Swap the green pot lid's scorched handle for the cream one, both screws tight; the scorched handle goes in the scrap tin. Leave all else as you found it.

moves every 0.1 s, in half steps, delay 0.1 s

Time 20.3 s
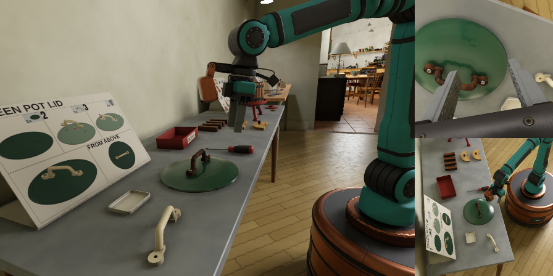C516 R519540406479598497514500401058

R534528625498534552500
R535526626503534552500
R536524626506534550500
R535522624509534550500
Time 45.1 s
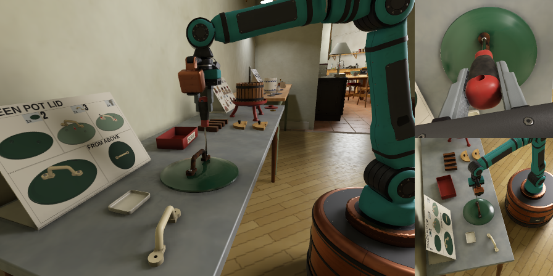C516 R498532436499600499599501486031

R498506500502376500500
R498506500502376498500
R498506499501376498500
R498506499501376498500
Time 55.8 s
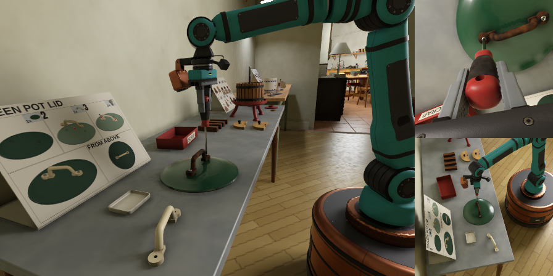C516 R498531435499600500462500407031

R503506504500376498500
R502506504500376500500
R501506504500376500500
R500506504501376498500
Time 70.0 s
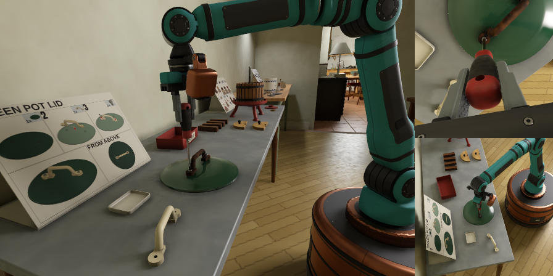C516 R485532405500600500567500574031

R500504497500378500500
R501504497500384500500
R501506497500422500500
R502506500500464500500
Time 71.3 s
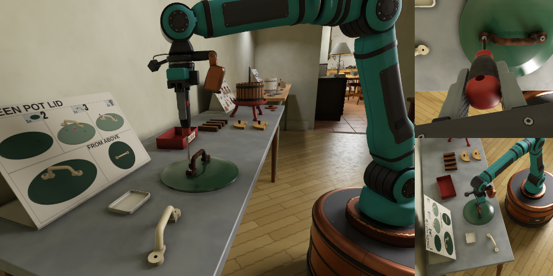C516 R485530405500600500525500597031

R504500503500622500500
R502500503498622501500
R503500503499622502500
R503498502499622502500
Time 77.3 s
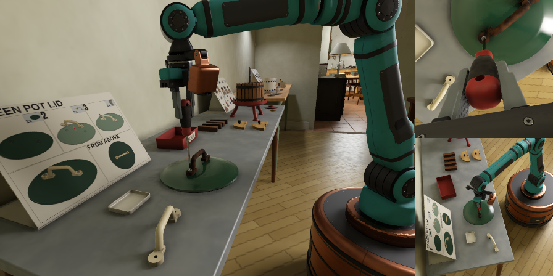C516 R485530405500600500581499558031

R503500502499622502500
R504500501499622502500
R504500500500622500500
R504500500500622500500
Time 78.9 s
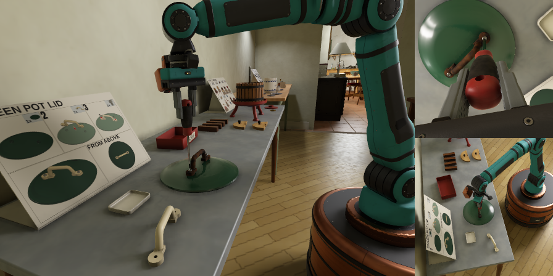C516 R486530404500600500409500459031

R500502500500616500500
R500510500500578500500
R502518500500528498500
R502516500500462500500
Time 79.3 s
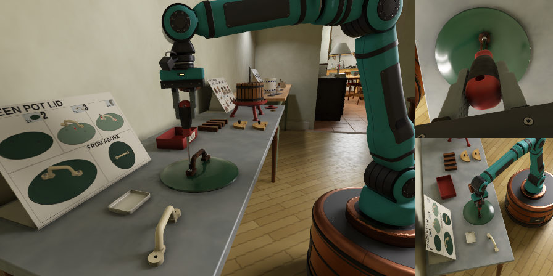C516 R485531404500600500401500511032

R504508502500414500500
R504504502500386500500
R504504503500378500500
R504504501500376500500
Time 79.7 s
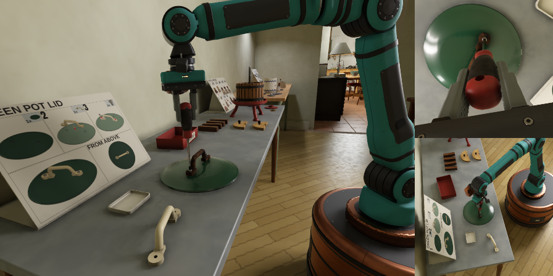C516 R486532404500600500414500449031

R503504502500376500500
R503504503500376500500
R502506503500376500500
R502506504500376500500
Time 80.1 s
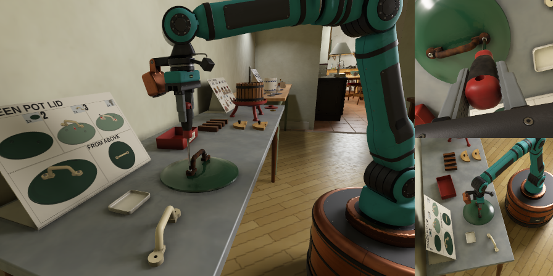C516 R486532405500600500468500405031

R501504504500376500500
R500504504500376500500
R501504504500376500500
R501504503500376500500
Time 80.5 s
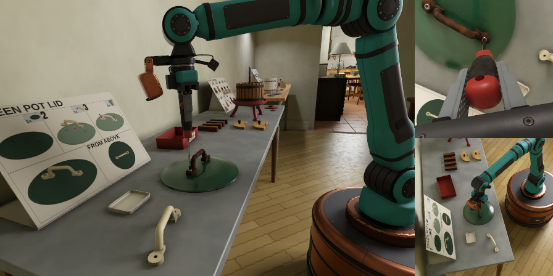C516 R486532405500600500546500411031

R499506502500376500500
R499504501499376499500
R498504501499376498500
R500504500499376498500
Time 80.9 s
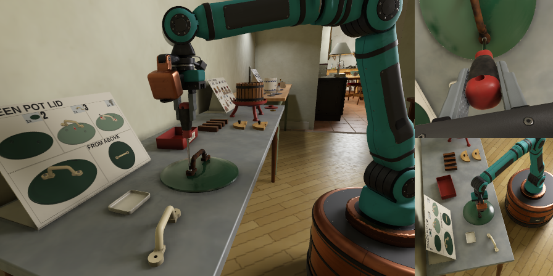C516 R485532406500600500596500472031

R500504500500376500500
R500504500500376500500
R500504500500376498500
R499504497501376498500
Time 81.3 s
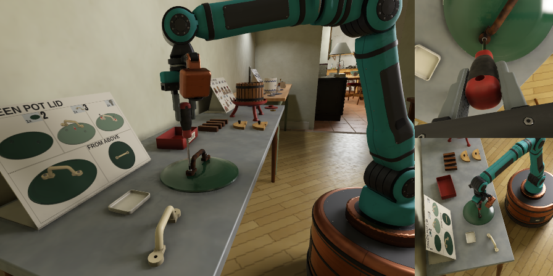C516 R485532405499600500587501550031

R500504497501376498500
R501504499500376500500
R502506499500382500500
R502506499500420500500
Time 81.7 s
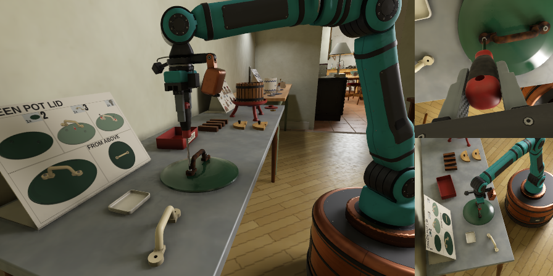C516 R485532405500600500524500597031

R502506498502462500500
hold
hold
hold
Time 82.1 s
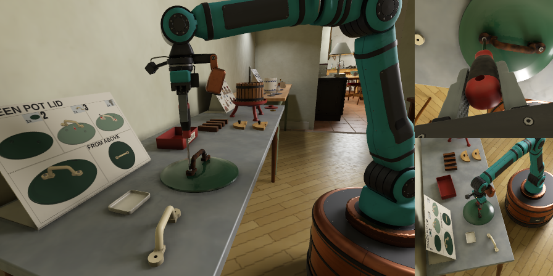C516 R485532405500600500498500600031

R502494502
R502486502500508500500
R502484502500544500500
R502490502500586500500
R502498502500614500500
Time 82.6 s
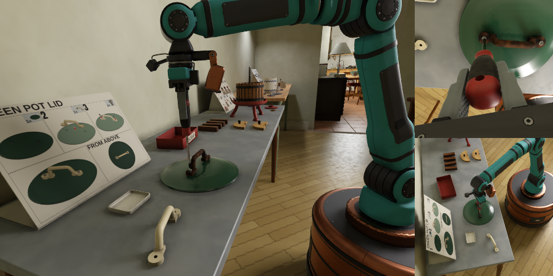C516 R485529405500600500525500597031

R503500503500622500500
R504500503498622501500
R504500502498622501500
R504500501499622502500
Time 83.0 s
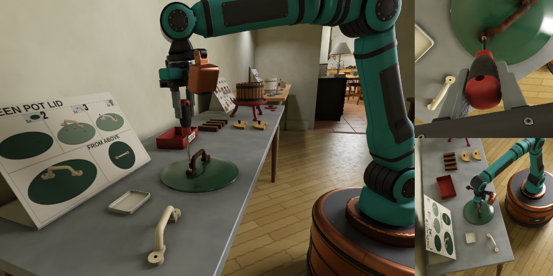C516 R485529405500600500581500558031

R503500502500622500500
R504500501500622500500
R504500500500622500500
R506500499500622502500
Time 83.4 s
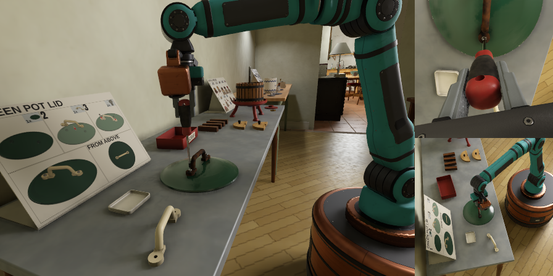C516 R485530405500600500598500481031

R504500501501622502500
R504500500500622500500
R504500499500624500500
R504500498500624500500
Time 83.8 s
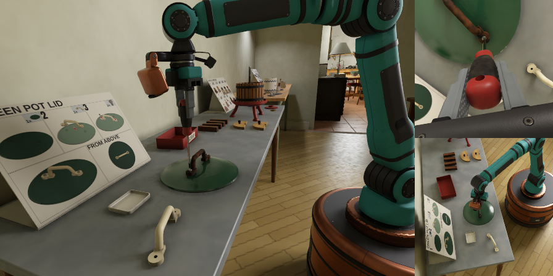C516 R486530405500600500546499411031

R504498497502622501500
R503500497502622501500
R502500496502622500500
R502500498500622500500
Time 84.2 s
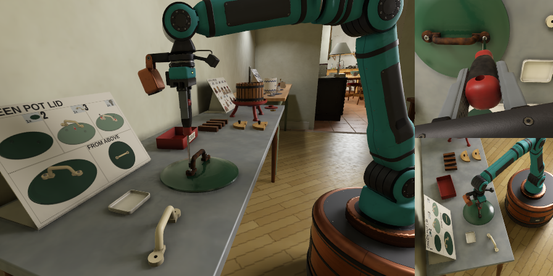C516 R486530405500600500467500406031

R499500498500622500500
R499500498500622500500
R500500497500622500500
R501500498500622500500
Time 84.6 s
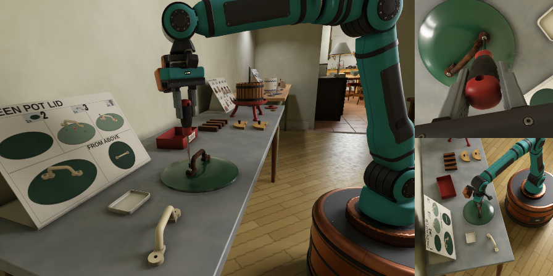C516 R486530405500600500414500450031

R500502500500614500500
R500510500500578500500
R500518500500528500500
R502516500500464500500
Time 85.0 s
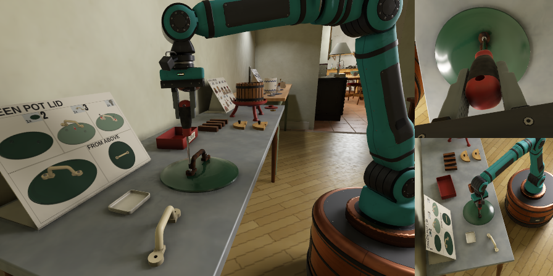C516 R485531404500600500401500511031

R504508500500414500500
R504506502500386500500
R504506503500378500500
R503504503500376500500
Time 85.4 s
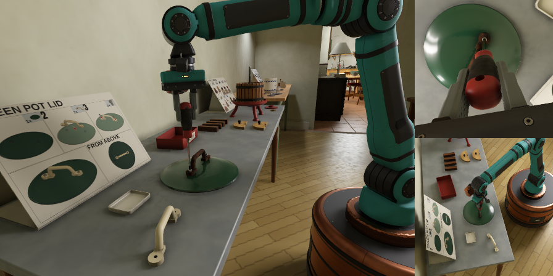C516 R486532404500600500409500458031

R503504502500376500500
R503506503500376500500
R502506503500376500500
R502506504500376500500
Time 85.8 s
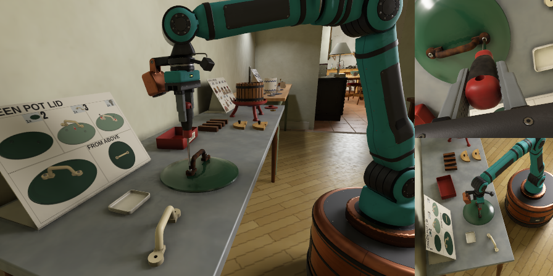C516 R486532405500600500468500405031

R501504504500376500500
R502504504500376500500
R502504502500376500500
R501504503500376500500
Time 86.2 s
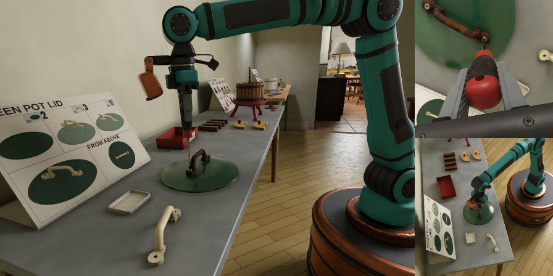C516 R486531405500600500546500411031

R499506502500376500500
R499506501499376499500
R498504501499376498500
R498504501499376498500
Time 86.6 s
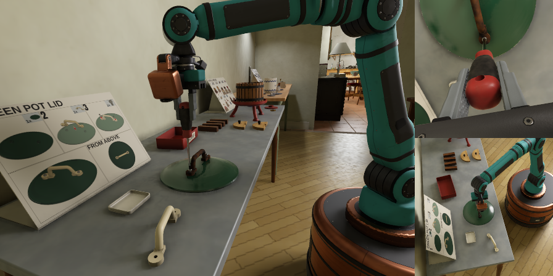C516 R485531405500600500598500482031

R500504500500376500500
R500504500500376500500
R500506498500376500500
R499506497501376498500
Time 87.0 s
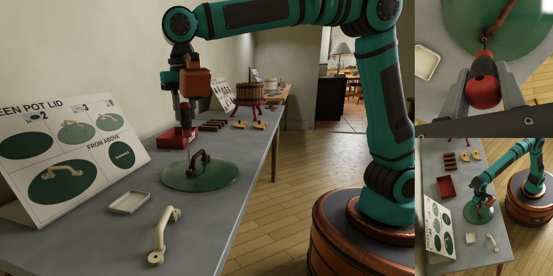C516 R485531405499600500581501559031

R500504497501376498500
R501506499501376499500
R502506499500382500500
R502506499500420500500
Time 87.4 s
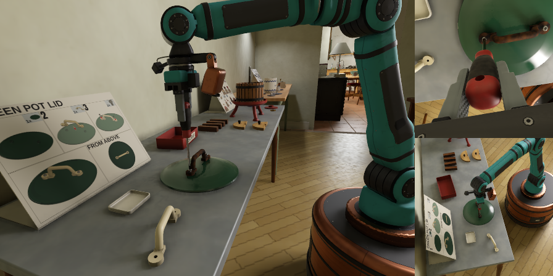C516 R485531405500600500515500599031

hold
hold
R502506500500498500500
hold
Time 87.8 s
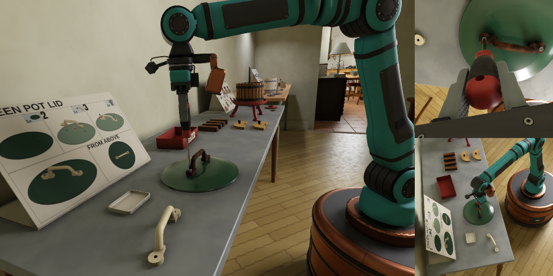C516 R485531405500600500499500600031

hold
R502494500
R502486500500508500500
R502484502500544500500
R502490502500586500500
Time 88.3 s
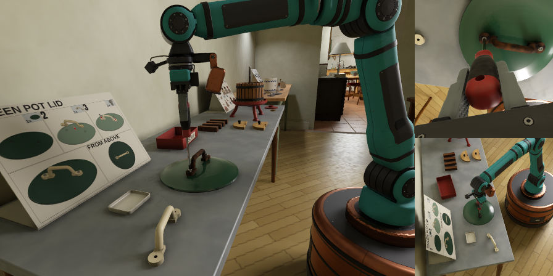C516 R485530405500600500500500600031

R502498504500614500500
R503500503500622500500
R504500503500622500500
R504500502500622500500
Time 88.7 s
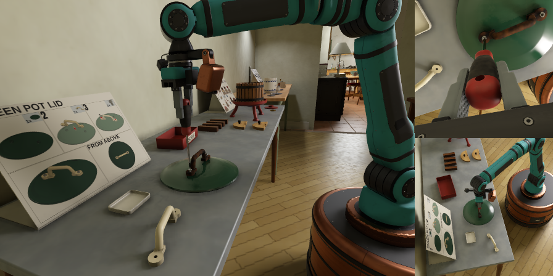C516 R485529405500600500568500573031

R504500501499622502500
R503500502499622502500
R504500501499622502500
R504500500500622500500
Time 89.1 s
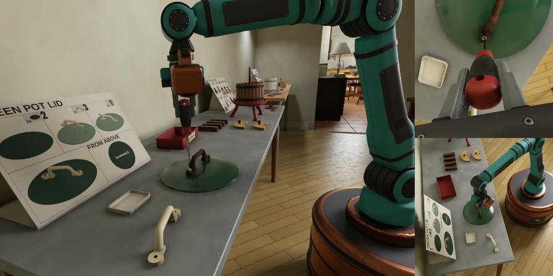C516 R485529405500600500600500501031

R506500499500622500500
R504500501500622500500
R504500500500624500500
R504500499501622502500
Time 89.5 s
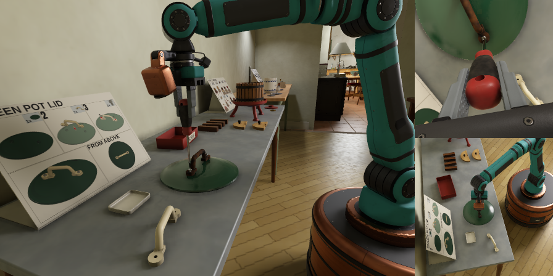C516 R486529405500600500577500436031

R504500498502622501500
R504500497502622501500
R503500497500622500500
R502498496500622500500
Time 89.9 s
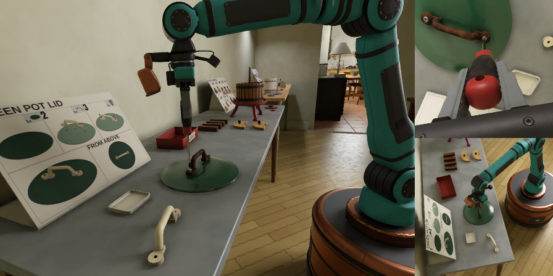C516 R486529405500600500507500400031

R502498498500622500500
R499500498500622500500
R499500498500622500500
R500500497500622500500
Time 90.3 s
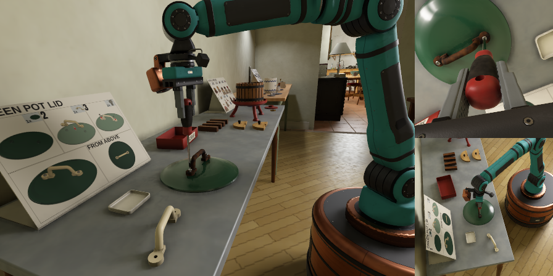C516 R486529405500600500426500433031

R501500498501622498500
R501502498501616498500
R500512500500578500500
R500520500500528500500
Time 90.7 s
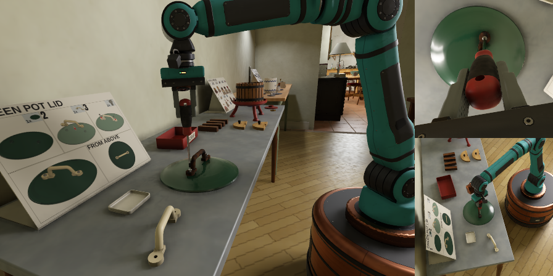C516 R485529404500600500400500496031

R502516500500464500500
R504508500500414500500
R504506502500386500500
R504506503500376500500
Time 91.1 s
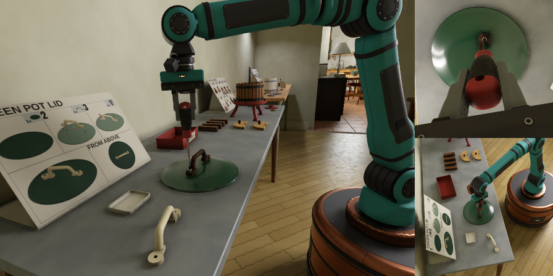C516 R485531404500600500401500486031

R503506503500376500500
R503506502500376500500
R503506503500376500500
R502506503500376500500
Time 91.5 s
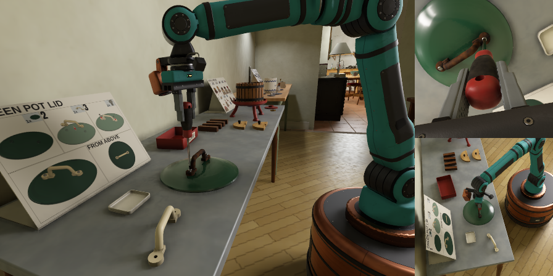C516 R486531405500600500441500419031

R502506504500376500500
R501506504500376500500
R500506504500374500500
R501506504500374500500
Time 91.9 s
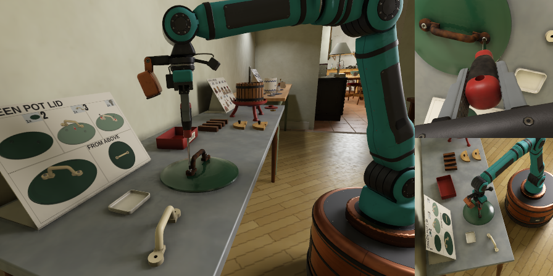C516 R486531405500600500517500401031

R501506503500376500500
R499506502500376500500
R499506501501376499500
R498506501499376498500
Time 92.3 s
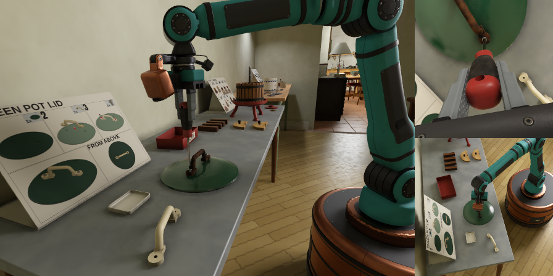C516 R485531405500600500588500453031

R498506501499376498500
R500506500500376498500
R500506498500376500500
R500506498500376500500
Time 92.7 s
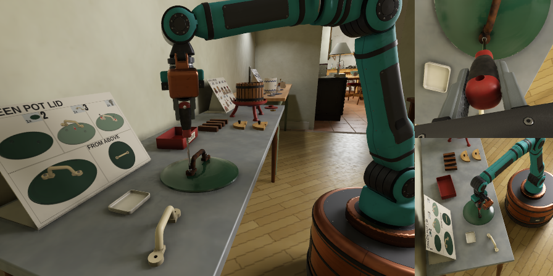C516 R485531405500600500598500522031

R501506498501374498500
R500506497501374498500
R501506499500376500500
R502506499500384500500
